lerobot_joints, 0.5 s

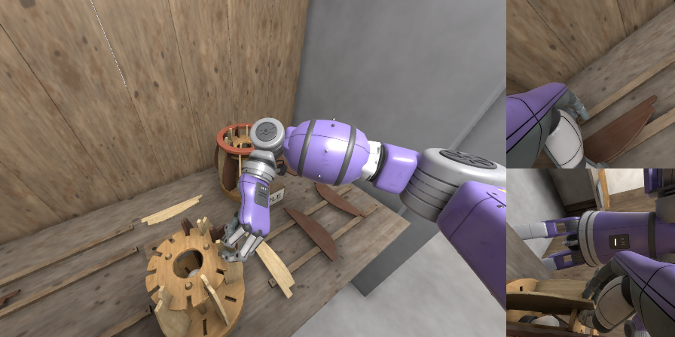R joints 95 25 -84 91 135 -91 -144, 335 34 208, -25 64 -72, -96 -28 8, 16, tips 15 32 124, 24 62 125, 6 63 126, -10 40 65. L joints -8 55 49 75 61 -70 -10, 263 681 78, -17 -10 -98, -85 -48 19, 45, tips 14 -5 122, 15 -88 122, 6 -43 74, -10 -40 66. Torso joints 478. Base. Camera 147 -4 558, 77 -4 -64, -5 -100 0
{"right_j1.pos": 95.5, "right_j2.pos": 25.3, "right_j3.pos": -83.5, "right_j4.pos": 91.1, "right_j5.pos": 134.8, "right_j6.pos": -91.1, "right_j7.pos": -144.3, "right_grip.pos": 17, "right_thumb_x.pos": 15.2, "right_thumb_y.pos": 31.5, "right_thumb_z.pos": 124.1, "right_index_x.pos": 23.7, "right_index_y.pos": 62.5, "right_index_z.pos": 125.4, "right_middle_x.pos": 6.0, "right_middle_y.pos": 62.6, "right_middle_z.pos": 125.5, "right_ring_x.pos": -9.8, "right_ring_y.pos": 40.3, "right_ring_z.pos": 65.0, "left_j1.pos": -7.6, "left_j2.pos": 55.4, "left_j3.pos": 48.6, "left_j4.pos": 74.8, "left_j5.pos": 60.9, "left_j6.pos": -70.4, "left_j7.pos": -10.0, "left_grip.pos": 47, "left_thumb_x.pos": 14.2, "left_thumb_y.pos": -5.4, "left_thumb_z.pos": 122.1, "left_index_x.pos": 15.0, "left_index_y.pos": -88.0, "left_index_z.pos": 122.3, "left_middle_x.pos": 6.4, "left_middle_y.pos": -43.1, "left_middle_z.pos": 73.7, "left_ring_x.pos": -10.0, "left_ring_y.pos": -39.8, "left_ring_z.pos": 65.8, "t1.pos": 478.0, "forward.pos": 0.0, "left.pos": 0.0, "turn_left.pos": 0.0}

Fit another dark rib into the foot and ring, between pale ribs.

{"right_j1.pos": 97.6, "right_j2.pos": 27.8, "right_j3.pos": -81.8, "right_j4.pos": 92.6, "right_j5.pos": 137.2, "right_j6.pos": -93.5, "right_j7.pos": -142.9, "right_grip.pos": 17, "right_thumb_x.pos": 15.3, "right_thumb_y.pos": 31.2, "right_thumb_z.pos": 124.2, "right_index_x.pos": 23.6, "right_index_y.pos": 62.3, "right_index_z.pos": 125.5, "right_middle_x.pos": 6.0, "right_middle_y.pos": 63.2, "right_middle_z.pos": 124.8, "right_ring_x.pos": -9.8, "right_ring_y.pos": 40.3, "right_ring_z.pos": 66.2, "left_j1.pos": -7.6, "left_j2.pos": 55.4, "left_j3.pos": 48.6, "left_j4.pos": 74.7, "left_j5.pos": 60.9, "left_j6.pos": -70.4, "left_j7.pos": -10.0, "left_grip.pos": 47, "left_thumb_x.pos": 14.1, "left_thumb_y.pos": -5.4, "left_thumb_z.pos": 122.1, "left_index_x.pos": 15.0, "left_index_y.pos": -87.9, "left_index_z.pos": 122.3, "left_middle_x.pos": 6.4, "left_middle_y.pos": -43.2, "left_middle_z.pos": 73.5, "left_ring_x.pos": -10.0, "left_ring_y.pos": -39.9, "left_ring_z.pos": 65.6, "t1.pos": 478.1, "forward.pos": 0.0, "left.pos": 0.0, "turn_left.pos": 0.0}
